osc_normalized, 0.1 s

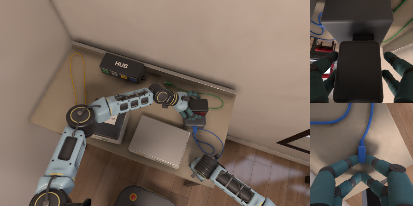R 387 -143 15, 6 -4 -100, -49 -87 0, 5, tips 18 -10 130, 19 12 131, -19 5 130, -19 -5 130. L 618 -25 132, 27 -72 -64, 93 37 -1, 76, tips 19 46 131, 19 -46 131, -19 -46 131, -19 46 131. Base. Camera 217 2 1084, 34 15 -93, 40 -92 0

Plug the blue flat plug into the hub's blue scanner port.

[0.000, 0.000, 0.000, 0.000, 0.000, 0.000, 1.00, 0.000, 0.000, 0.000, 0.000, 0.000, 0.000, 0.000, 0.000, 0.000, 0.000, 0.000, 0.000, -0.011, 0.025, 0.025, 0.000, 0.000, 0.000, -0.36, 0.000, 0.000, 0.000, 0.000, 0.000, 0.000, 0.000, 0.000, 0.000, 0.000, 0.000, 0.000, 0.000, 0.000, 0.000]
